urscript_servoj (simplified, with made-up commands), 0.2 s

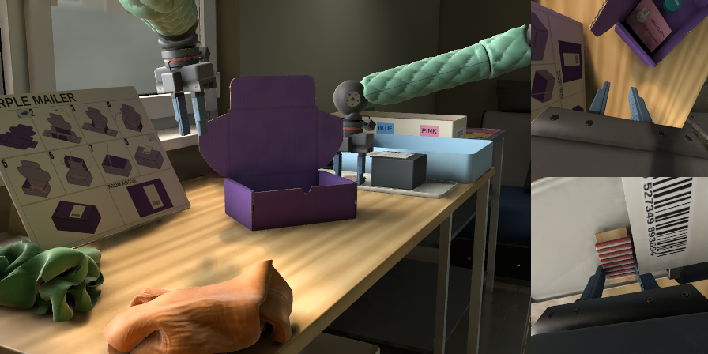R joints 60 18 -88 73 64 -74 119, 812 17 18, 0 0 -100, -88 -48 0, 50. L joints 21 69 -33 106 76 -82 -40, 644 522 196, -1 -15 -99, -91 -40 7, 34. Torso joints 856. Base. Camera -462 1002 338, 85 -49 -19, -50 -87 0
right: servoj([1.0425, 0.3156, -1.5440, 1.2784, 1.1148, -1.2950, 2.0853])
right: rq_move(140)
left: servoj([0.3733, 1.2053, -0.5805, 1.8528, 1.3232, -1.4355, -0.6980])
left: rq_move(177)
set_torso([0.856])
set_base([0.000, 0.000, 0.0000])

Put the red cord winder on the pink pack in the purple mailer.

right: servoj([1.0644, 0.3155, -1.5257, 1.2950, 1.1268, -1.3296, 2.0880])
right: rq_move(161)
set_base([0.000, 0.000, 0.0002])
